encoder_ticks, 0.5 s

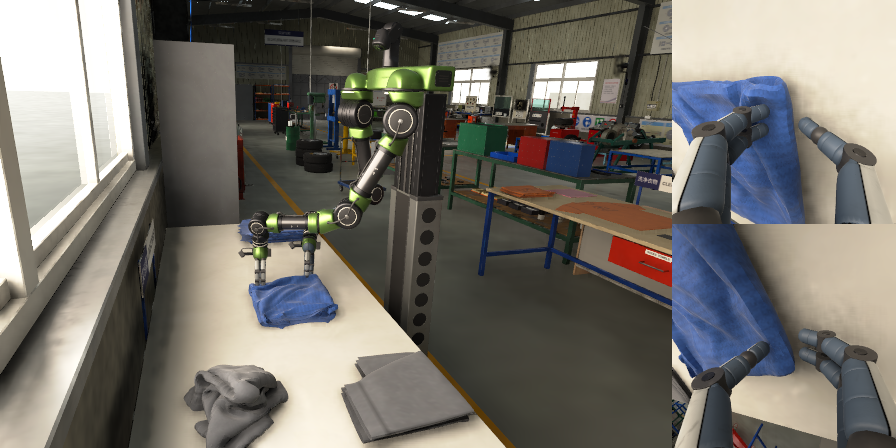R joints -21 -22 103 65 -49 100, 347 9 36, 15 40 -90, -31 -85 -43, 32, tips 0 -25 145, 12 24 146, -12 24 147. L joints -26 20 66 15 -82 104, 541 31 27, 8 42 -91, -16 -89 -42, 32, tips 0 25 145, 12 -24 147, -12 -24 147. Torso joints 718. Base. Camera 775 1640 746, -30 -91 -28, -95 31 3
1811,1796,3222,2788,1488,3182,32,0,-25,145,12,24,146,-12,24,147,1755,2279,2794,2214,1115,3231,32,0,25,145,12,-24,147,-12,-24,147,718,0,0,2048

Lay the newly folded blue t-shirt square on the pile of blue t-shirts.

1798,1804,3195,2800,1507,3167,32,0,-25,145,12,24,146,-12,24,146,1756,2280,2792,2214,1116,3230,33,0,26,146,12,-24,147,-12,-25,147,718,0,0,2048
